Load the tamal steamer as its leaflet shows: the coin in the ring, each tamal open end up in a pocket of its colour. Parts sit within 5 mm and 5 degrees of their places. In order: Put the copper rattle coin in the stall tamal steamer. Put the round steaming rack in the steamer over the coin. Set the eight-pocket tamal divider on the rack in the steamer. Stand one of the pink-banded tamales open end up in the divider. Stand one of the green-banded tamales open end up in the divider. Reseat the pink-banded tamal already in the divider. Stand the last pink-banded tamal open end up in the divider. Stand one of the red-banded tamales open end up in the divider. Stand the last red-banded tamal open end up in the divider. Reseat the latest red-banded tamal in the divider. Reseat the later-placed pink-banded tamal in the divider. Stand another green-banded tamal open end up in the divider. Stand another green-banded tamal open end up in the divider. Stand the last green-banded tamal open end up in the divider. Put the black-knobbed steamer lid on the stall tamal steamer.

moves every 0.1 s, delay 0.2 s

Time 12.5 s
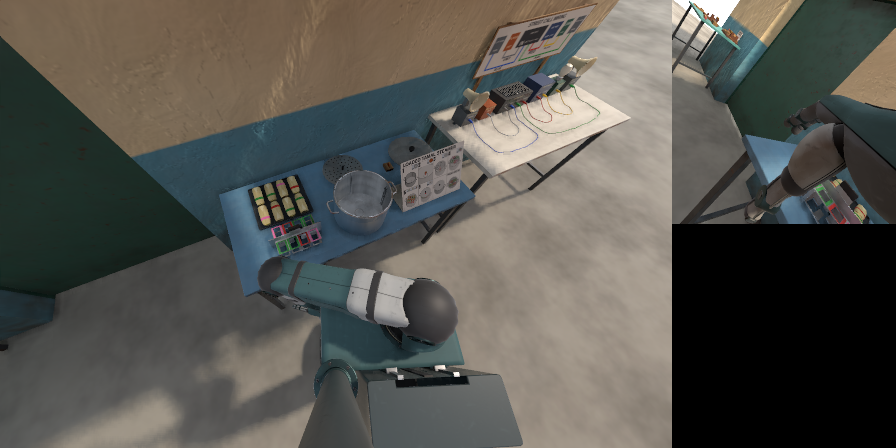C561 R476739281453588511417452529096t515488623i521606624m504606625e467642288 E498561

hold
Rm500498500
Ri498500500m500481499
Ri496500500m500456485
Ri495500500m501446462
Rm502461457
Ri498500500m502484470
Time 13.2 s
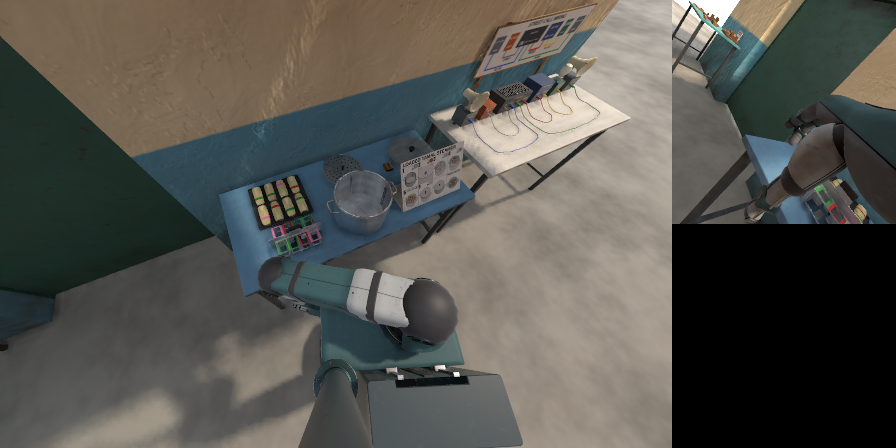C561 R476739281453588511417452529091t515488623i519605624m504582622e467642288 E498561

Rm501496488
Rm500499493
Rt500501500i500499500
R498498508499503500500t500512501i500489501
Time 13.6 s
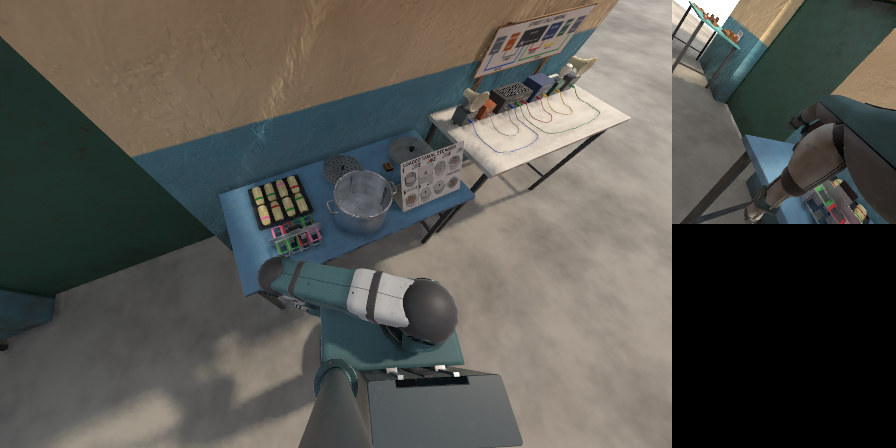C561 R476739281453588511417452529072t515488623i516605624m506544578e467642288 E498561

R496497513499505500500t500513501i500487501
R497498510t500514501i500486501
Rt500513500i500486500
Rt500513500i500487500
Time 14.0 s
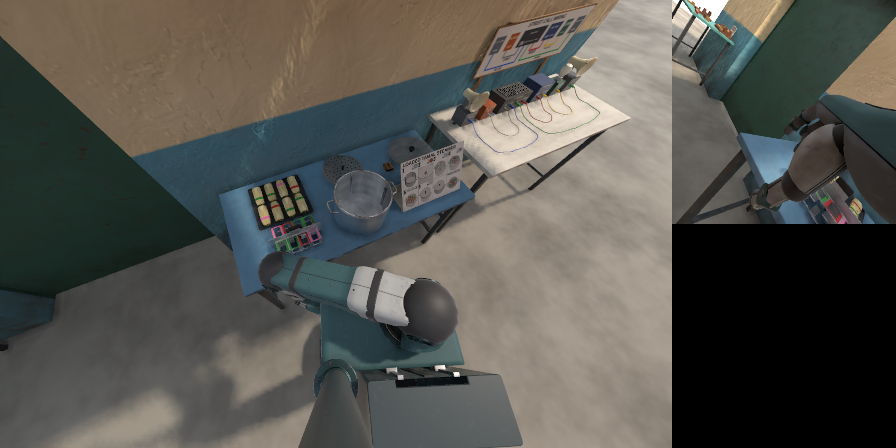C561 R475738284454588512419453533054t515500624i516593625m506544575e468640291 E498561

Rt500513500i500488500
Rt500511500i500488500
Rt500509500i500489500
Rt500509500i500495500
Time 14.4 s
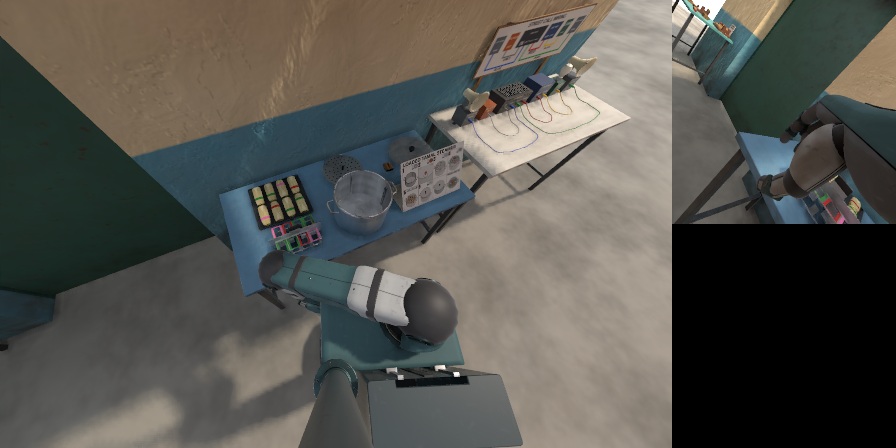C561 R475738284454588513419453533033t515513624i516578625m506544575e468639292 E498561

Rt500501500i500499500
Rt500505499i500492499m500500499
Rt500503500i499498500m501500500
Rt500508498i500493498m500500499
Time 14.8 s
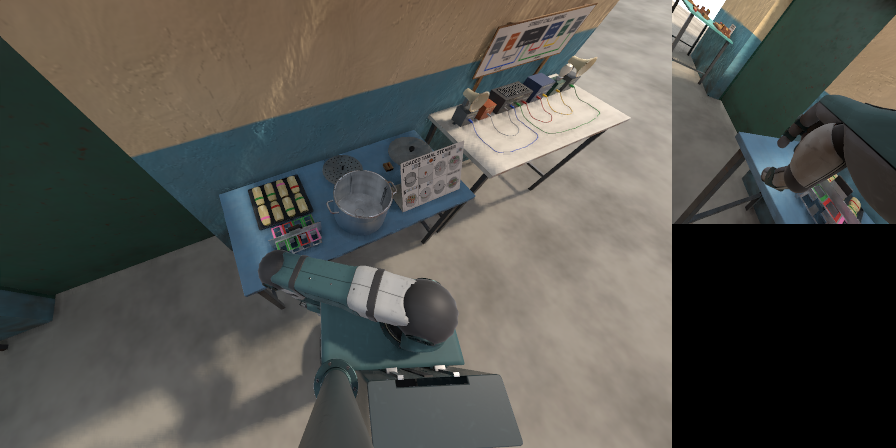C561 R475738284454588513419453533019t515523625i516570625m506543574e468639292 E498561

R499500500t500501500i500502500m500500501
R488500504
R472500508
R458500513
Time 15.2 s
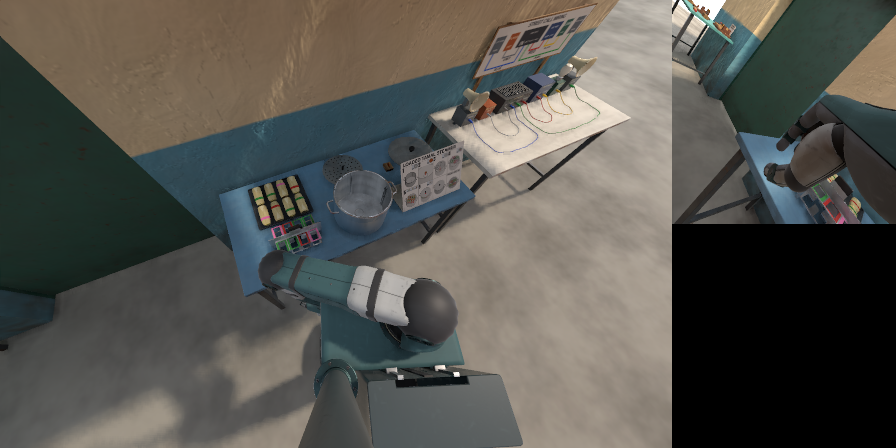C561 R475738284454588512418453533011t515528624i516565625m506543574e468639292 E498561

R450500516
R449498524499502499500
R454496532499505499500
R466495542498508499500
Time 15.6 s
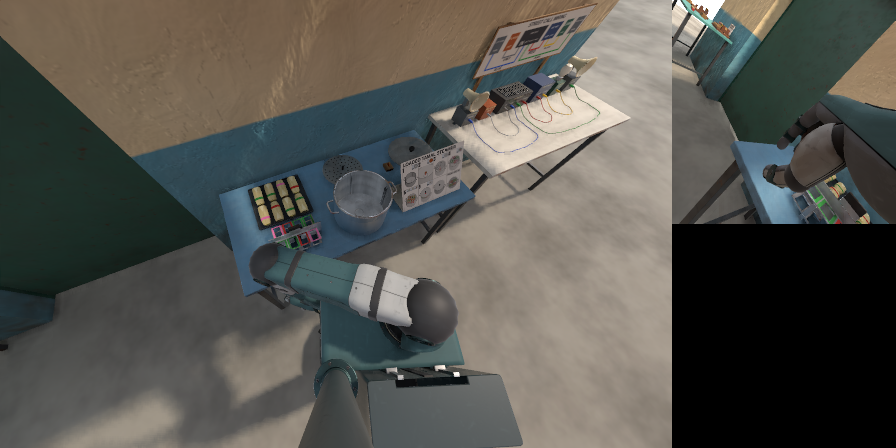C561 R457738290454588512419453533014t515527624i516567625m506543575e466630292 E498561

R478494551497511499500
R492492555497514499500
R503491557497515499500
R511492558497515499500
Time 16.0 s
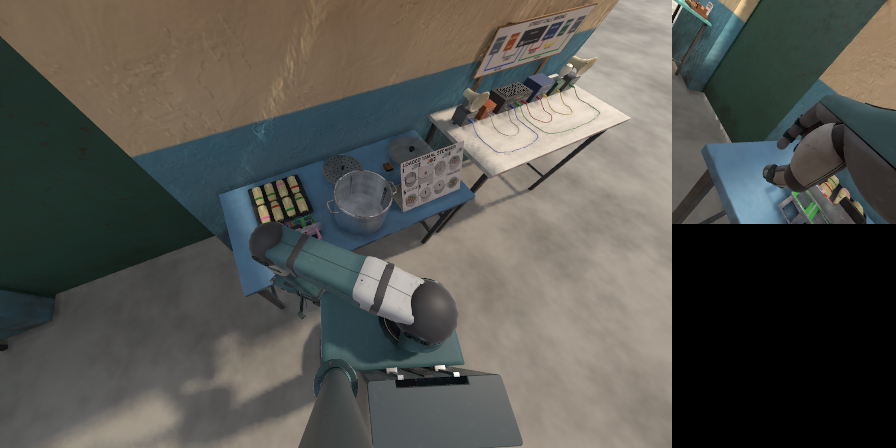C561 R444736309457589515423455546014t515527624i516567625m506543575e468618300 E498561

R516492557497515499500
R520492556497515500500
R523492555497515500500
R527493553497515500500
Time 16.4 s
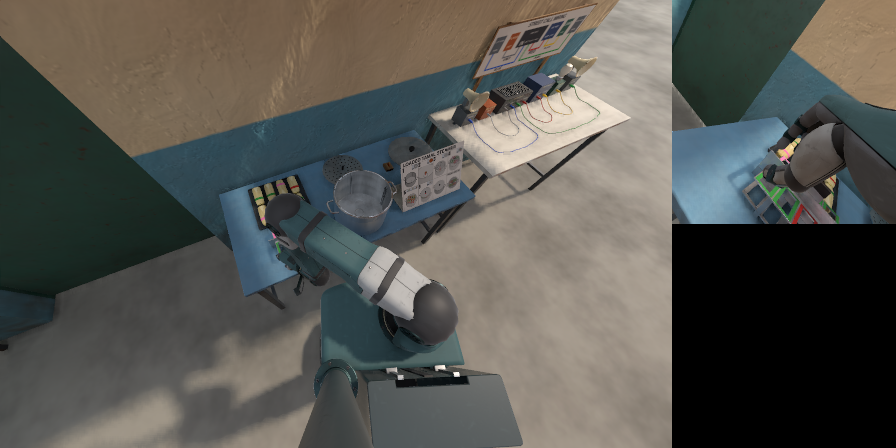C561 R447734329461590519433458561014t515527624i516567625m506543575e476611314 E497561

R529493552497515500500
R531493551497515500500
R533492549497515501500
R537493547497515501500
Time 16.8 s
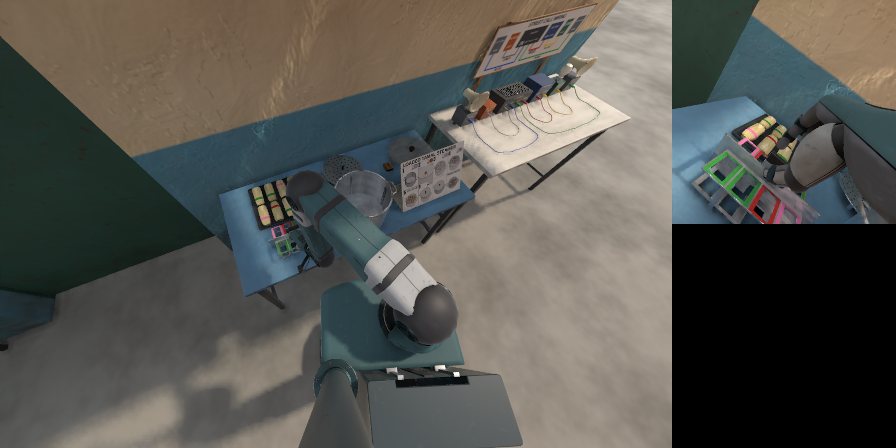C561 R459730354466591523450462578014t515527624i516567625m506543575e487606326 E498561

R539493546497515501500
R541493544497514501500
R542493542497514501500
R545493539497514501500
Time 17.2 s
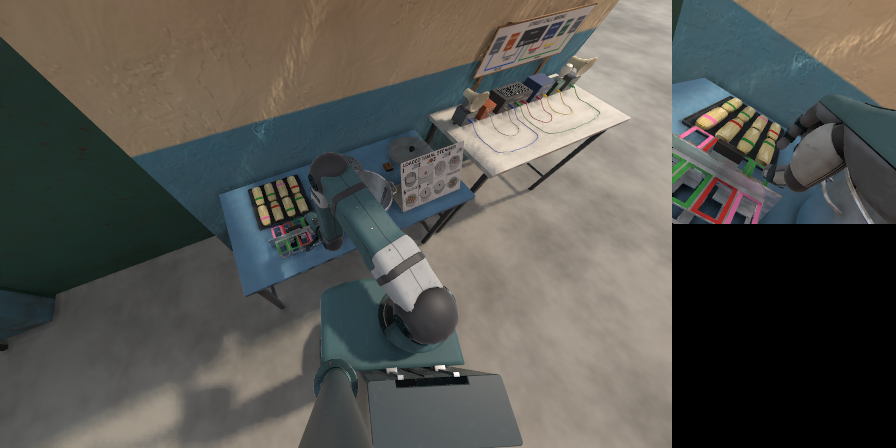C561 R472728371468592525466465587014t515527624i516567625m506543575e500602336 E498561

R547493537498514501500
R548493536498514501500
R549493534498514502500
R552493531498514502500
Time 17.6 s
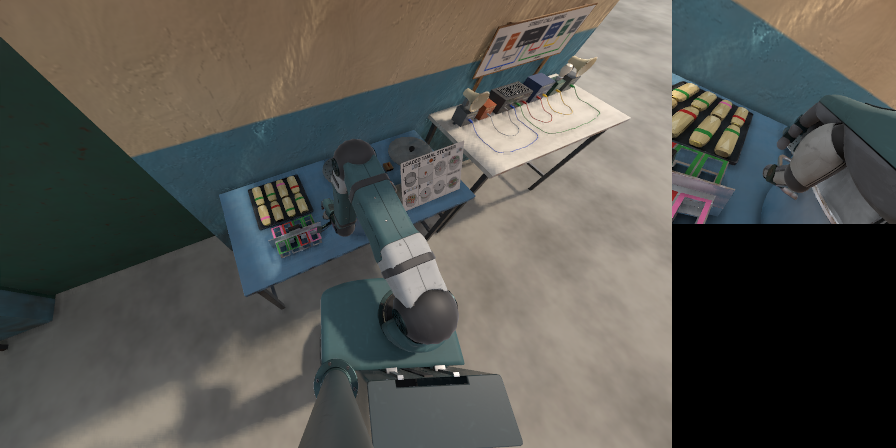C561 R492725389472592527487468594014t515527624i516567625m506543575e514598342 E498561

R553493528498514502500
R554493526498513502500
R555494524499513502500
R556494521499513502500
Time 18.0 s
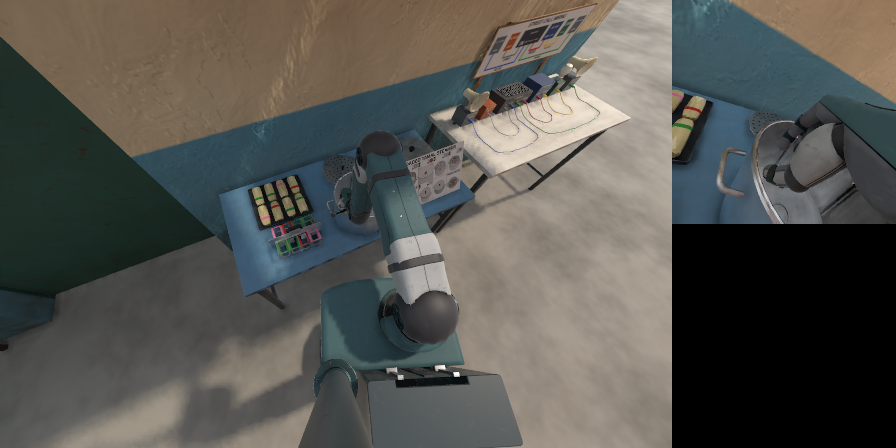C561 R510722400474592529505471596014t515527624i516567625m506543575e528595345 E498561

R556494519498513502500
R558493517498513502500
R558493514499513502500
R559494511499513502500
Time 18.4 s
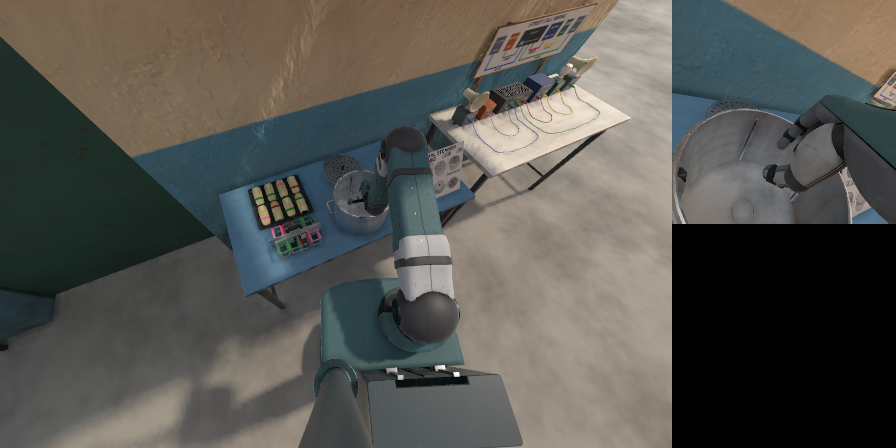C561 R535719410477592532527475593014t515527624i516567625m506543575e541593346 E498561

R558494509499513503500
R541496506500509502500
R519498502
hold
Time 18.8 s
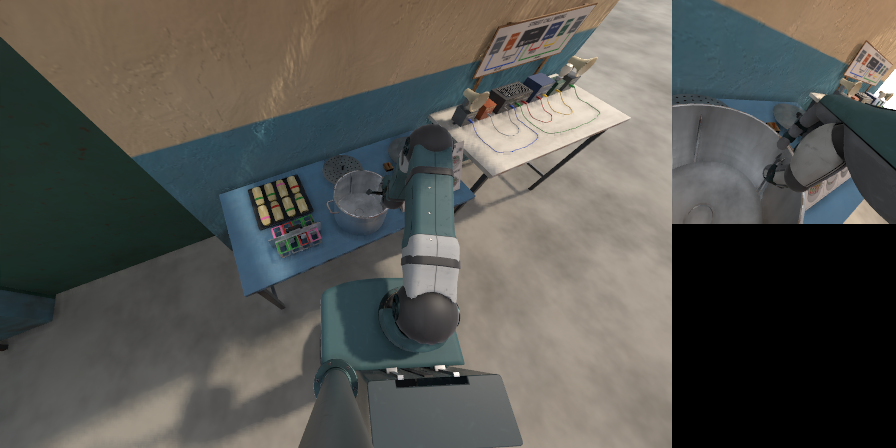C561 R558717415480592534544478587014t515527624i516567625m506543575e554592346 E498561

hold
R524498501500505501500
R548495502499510502500
R559494502499513503500
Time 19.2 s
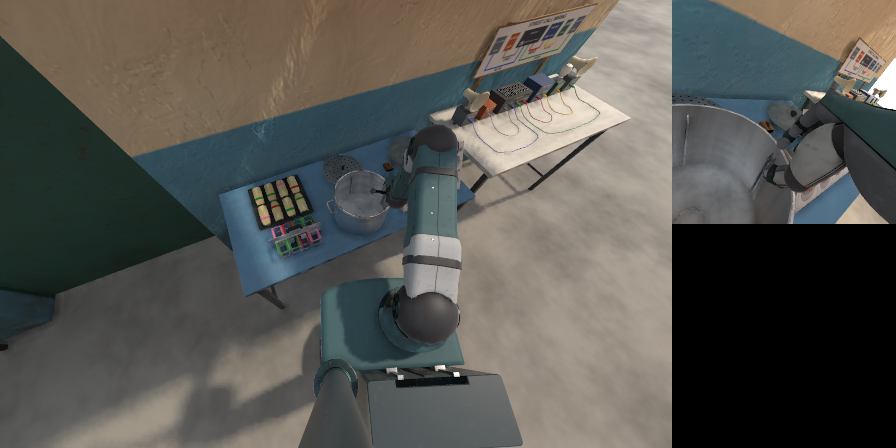C561 R561717415480592535546477586014t515527624i516567625m506543575e557592345 E497561

R559494500500513503500
R558494497500513503500
R558494494500512502500
R560494492500512502500
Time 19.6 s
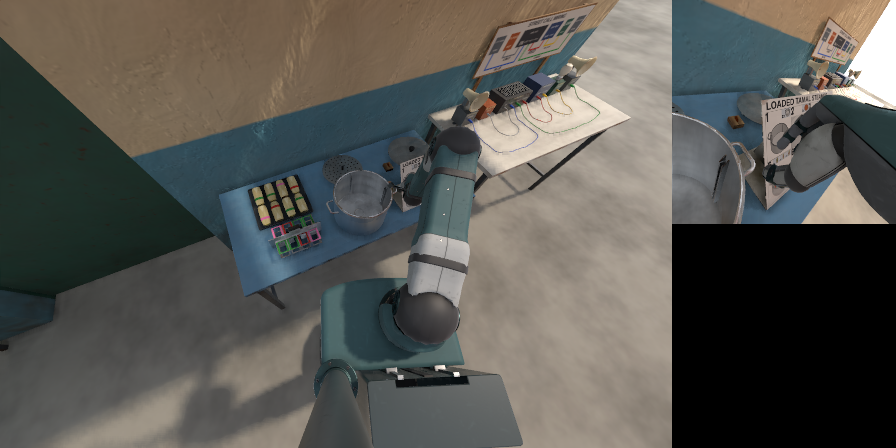C561 R584714416483591538561480576014t515526624i516567625m506543575e567591343 E497561

R560494489500512503500
R558494487500513503500
R557494485501512502500
R558494483501512502500
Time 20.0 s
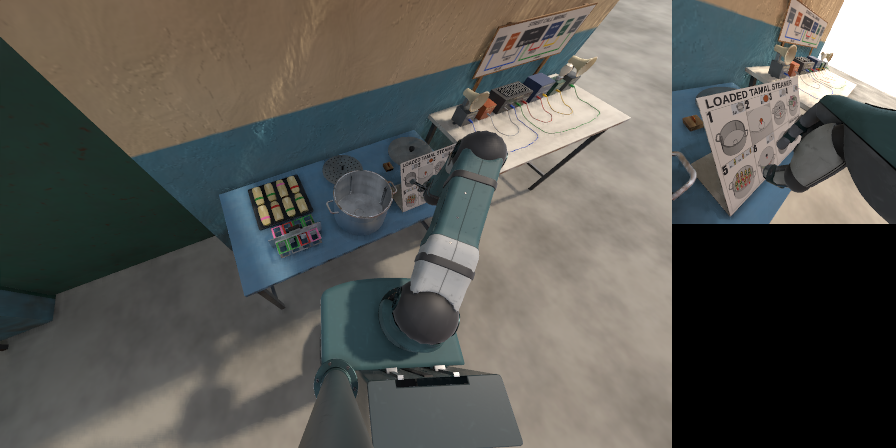C561 R608712413486590540575483564014t515526624i516567625m506543575e579590338 E497561

R558494481501512502500
R556495478500512503500
R555495476501512502500
R554494474501512502500
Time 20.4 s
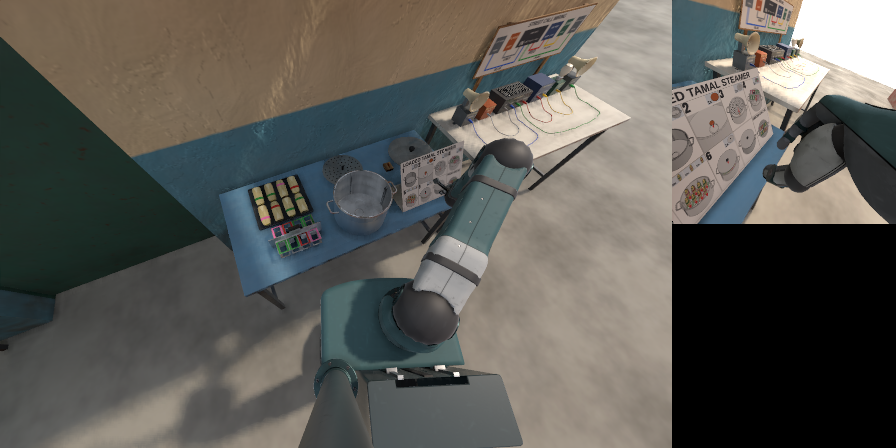C561 R628710407490590543584485552014t515526624i516567625m506543575e589590332 E498561

R553495473501512502500
R552495471501512502500
R551495469501512502500
R550494467501512502500
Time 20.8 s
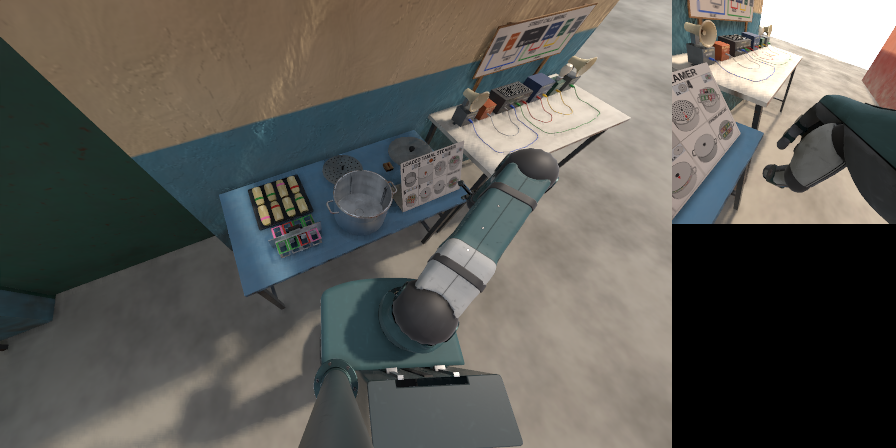C561 R653707396495589546593488534014t515526624i516567625m506543575e599590326 E498561

R548494465501512502500
R547494463502512502500
R546495462502511501500
R544495461501511501500
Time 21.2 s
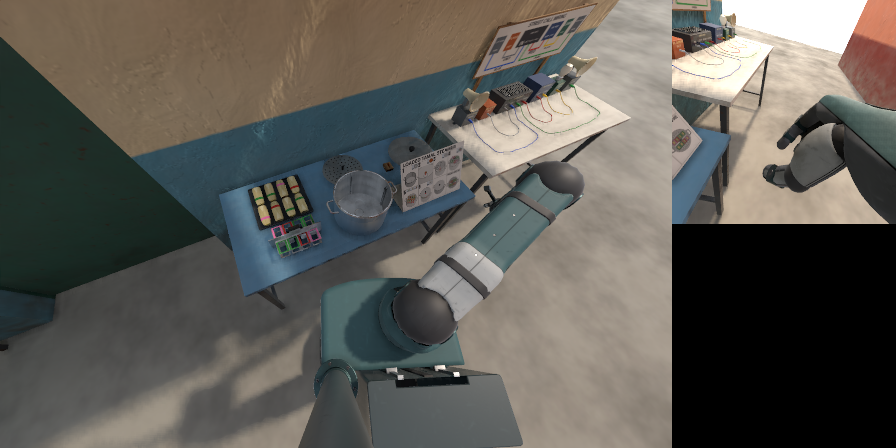C561 R674705382499588548598491517014t515526624i516567625m506543575e607591318 E498561

R543495459501511502500
R542494457502512502500
R540494456502512501500
R539495455502511501500
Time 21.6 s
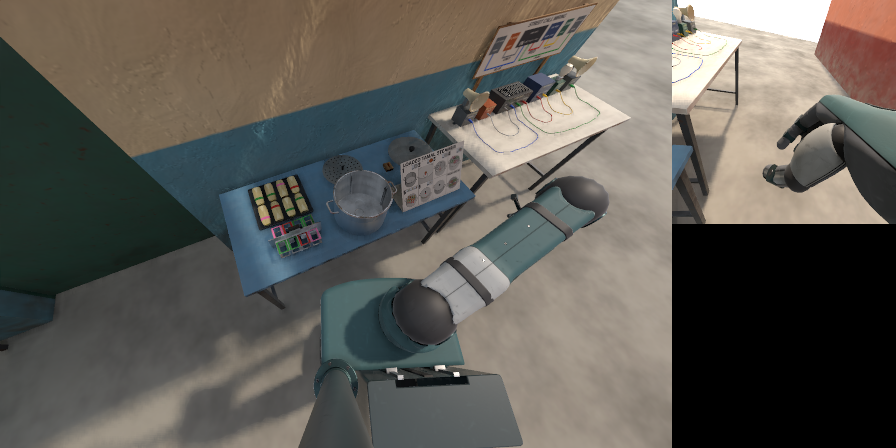C561 R692703366505587550600494501014t515527624i516567625m506543575e613591309 E498561

R537495453502511501500
R535495452502511501500
R534495451502511501500
R532495450502511501500
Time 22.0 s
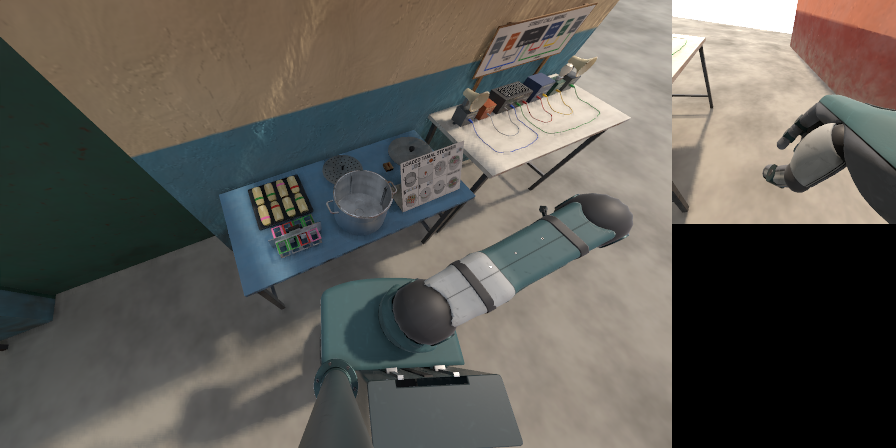C561 R708700348512585551599496484014t515526624i516567625m506543575e619592300 E498561

R530495449502511501500
R528495448502511501500
R526496450502510501500
R521496458502508500500
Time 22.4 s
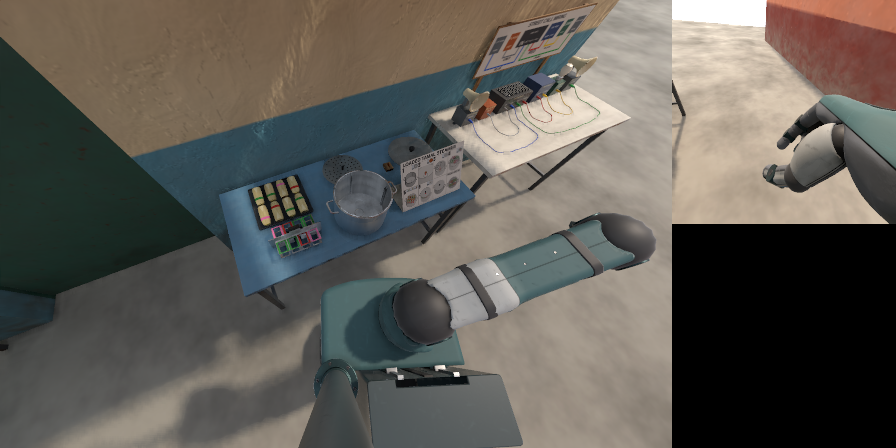C561 R721698328519584551595498469014t515526624i516567625m506543575e623594290 E498561

R515497467501506500500
R507498481501504500500
R502499492
hold
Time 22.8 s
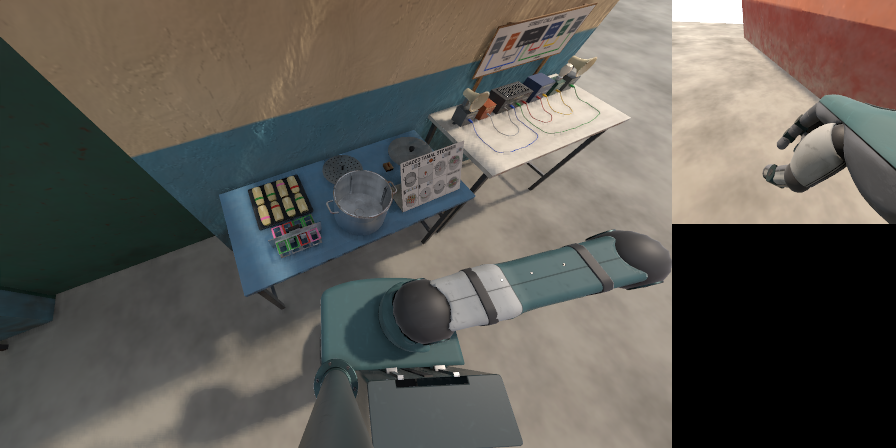C561 R729697312524583551591500458014t515527624i516567625m506543575e626595282 E498561

hold
hold
R500500500 B505500505
B514500515
B524501527
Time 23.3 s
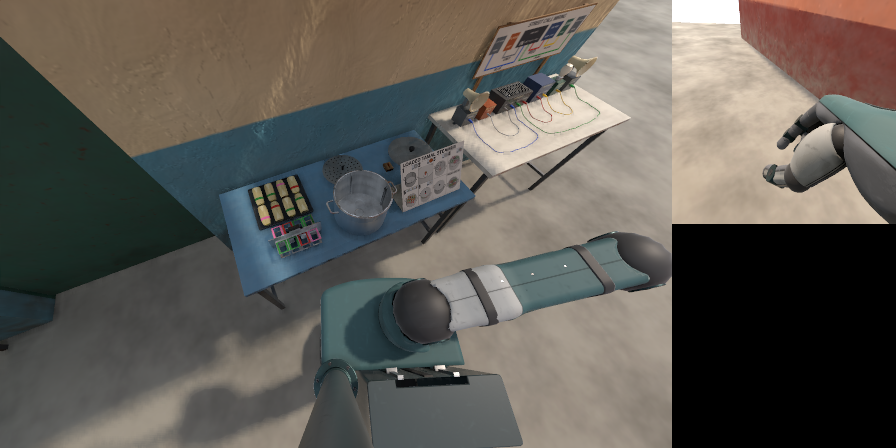C561 R729697311524582551591500458014t515526624i516567625m506543575e626595281 E498561

R499501505 B534501538
B543502547
B551503556
B557503563
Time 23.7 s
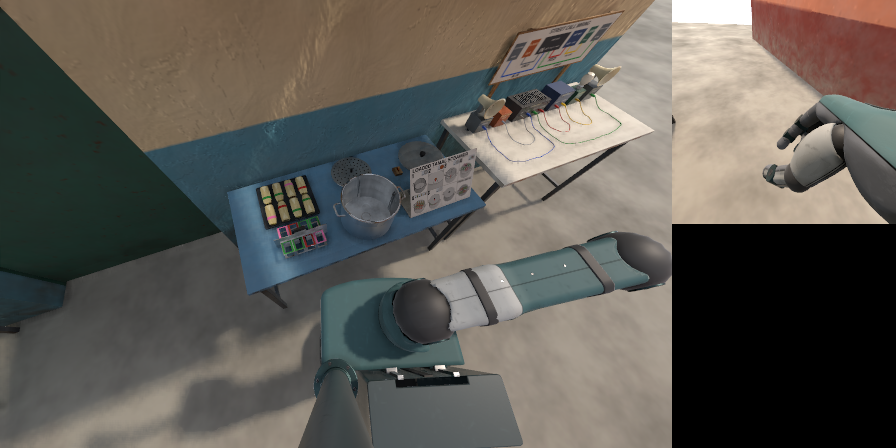C561 R729697312524582551591500458014t515526624i516567625m506543575e625595285 E497561

R499499502 B563504568
B567504573
R499499501499499500500 B571505577
R499500500 B571505577
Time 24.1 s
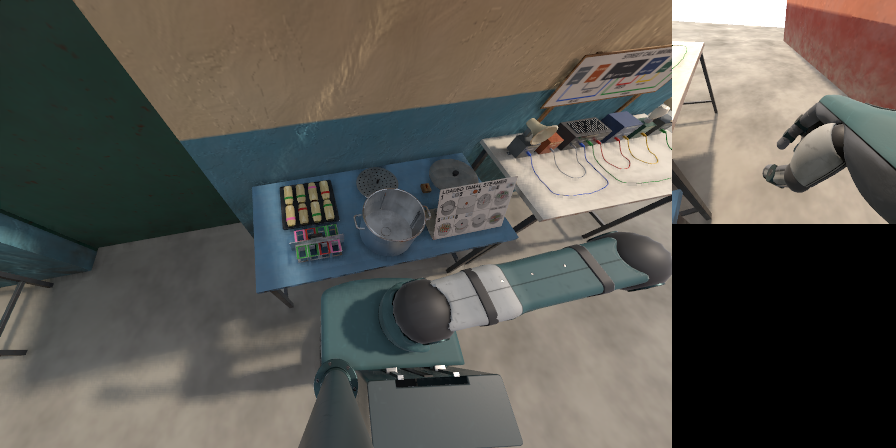C561 R729697312524582551591500458014t515527624i516567625m506543575e626595282 E497561

B571505578
B568505574
B565505571
B560504565
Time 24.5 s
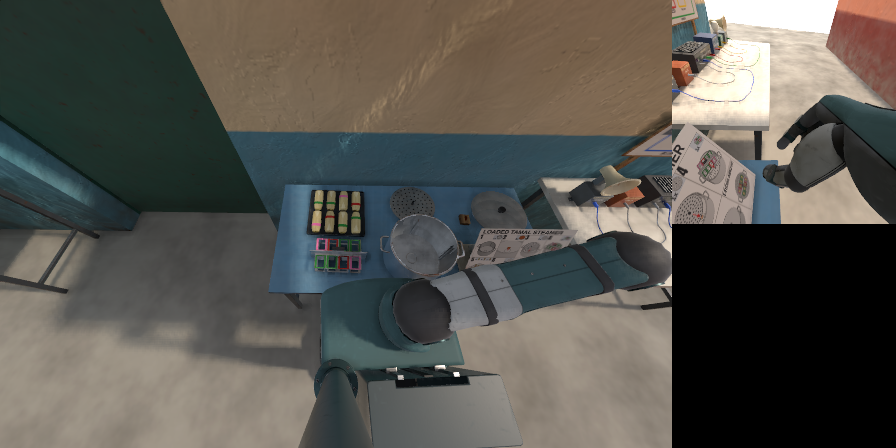C561 R729697312523583551591500459014t515526624i516567625m506543575e626595281 E497561

B554503557
R500499498 B546503549
B538502541
B528502530
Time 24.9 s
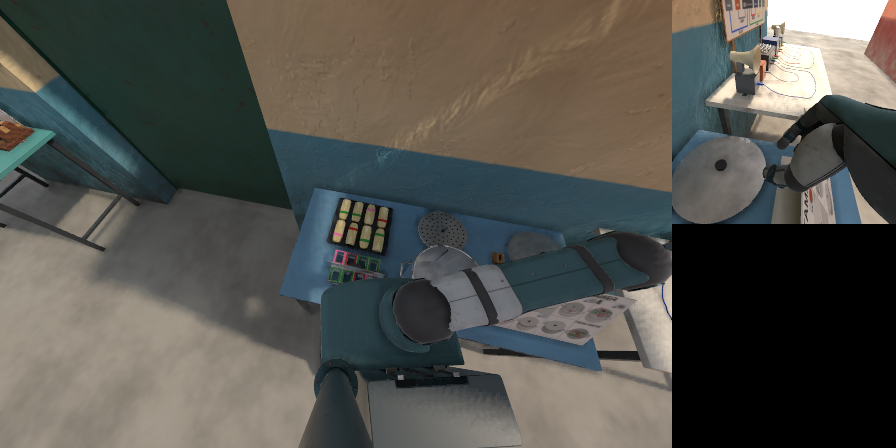C561 R729697312524583551591500458014t515526624i516567625m506543575e626595281 E498561

R500499498 B518501518
B508501508
R500499497501501500500
R500500498
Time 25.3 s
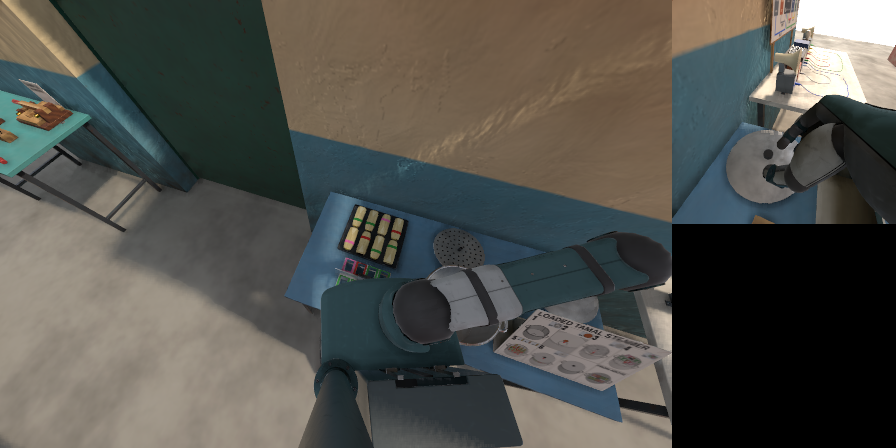C561 R729697311524583550591499458014t515526624i516567625m506543575e626595281 E498561

hold
hold
hold
hold
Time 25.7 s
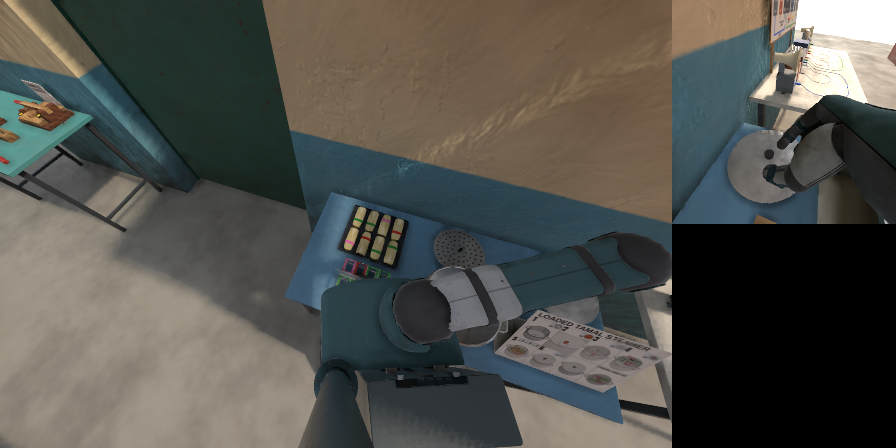C561 R729697311524583551591500458014t515526624i516567625m506543575e626595281 E497561

hold
R500501500 B500500500
R500504500e500504500
R500508500e500509500
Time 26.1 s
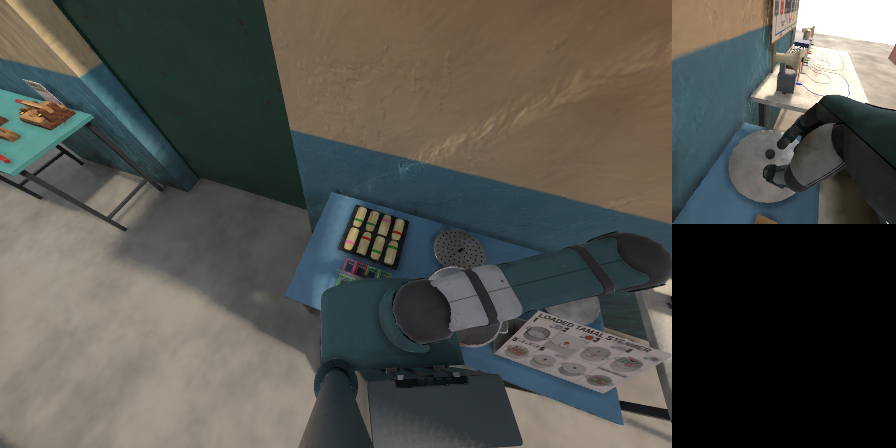C561 R729697311524583551591500458014t515526624i516567625m506543575e626595281 E498561

R500513500e500514500
R500518500e500518500
R500522500e501522500
R500527500e501525500
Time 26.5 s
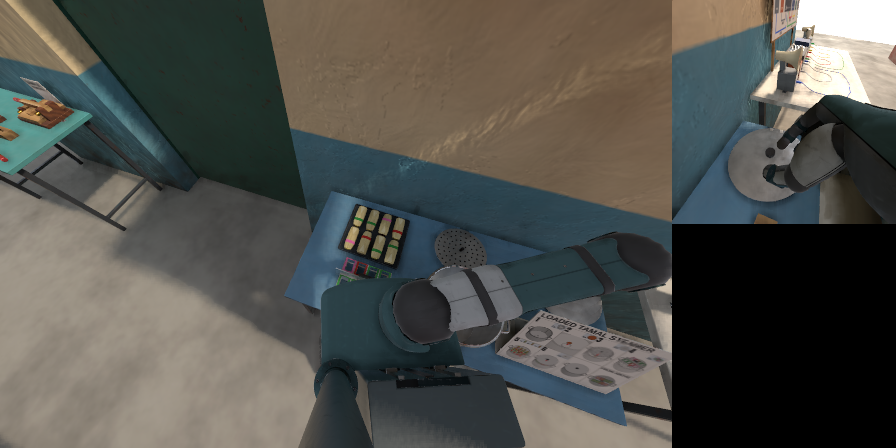C561 R729697311524583551591500458014t515526624i516567625m506543575e626595281 E497561

R500524500e501523500
R500519500e500519500
R499518500e500518500
R499518500e500518500
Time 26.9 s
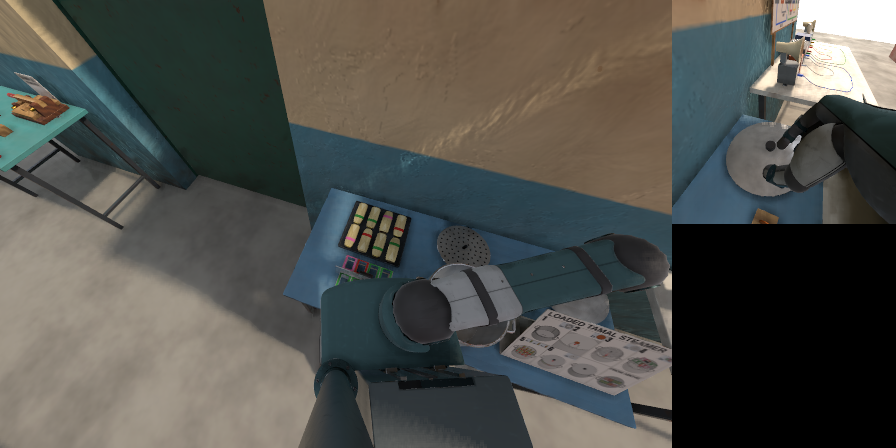C561 R729699311524583551591500458014t515526624i516567625m506543575e626597281 E498561

R500518500e500519500
R500520500e500520500
R500519500e500519500
R500518500e500518500
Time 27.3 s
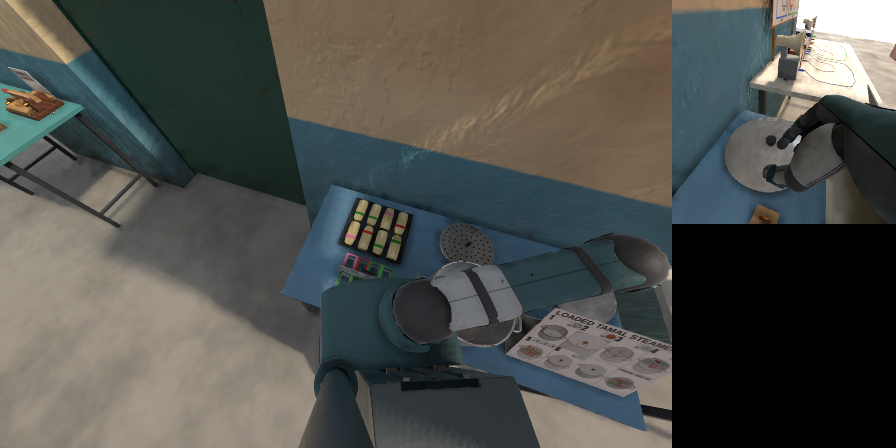C561 R729699311524583551591500458014t515526624i516567625m506543575e626597281 E498561

R500516500e500517500
R500518500e500518500
R500517500e500517500
R500516500e500516500
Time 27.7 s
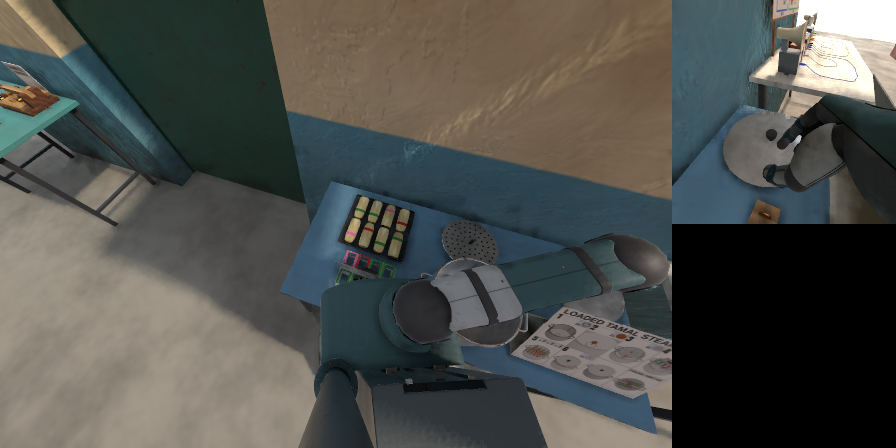C561 R729699311524583551591500458014t515526624i516567625m506543575e626598281 E498561

R499515500e499515500
R499518500e499519500
R500522500e500523500
R501523500e500523500
